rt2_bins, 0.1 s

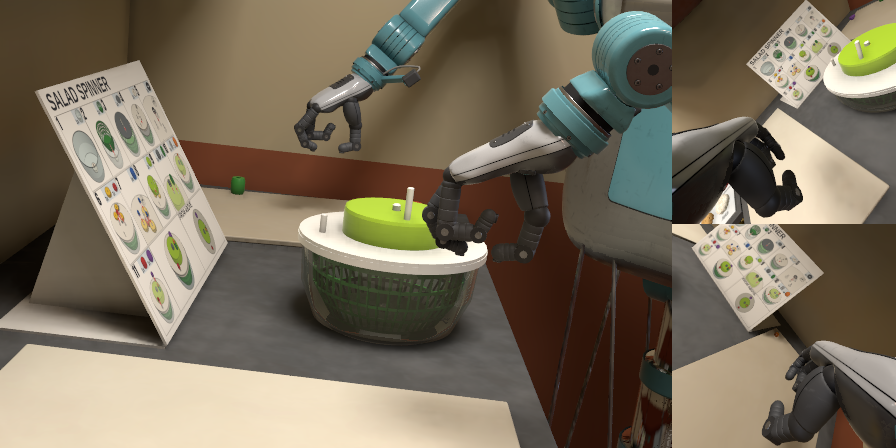R 182 -595 127, 1 0 -100, 90 -44 1, 22, tips 17 21 107, 17 73 108, 6 44 74. L 571 47 175, 0 0 -100, -57 82 0, 10, tips 18 -29 107, 18 -65 108, 7 -44 74. Base. Camera 1218 541 402, -67 -70 -25, -74 66 11

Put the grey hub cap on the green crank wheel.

0 109 129 124 128 128 128 196 128 128 128 128 128 128 128 128 128 128 128 128 128 128 128 229 128 128 128 128 128 128 128 128 128 128 128 128
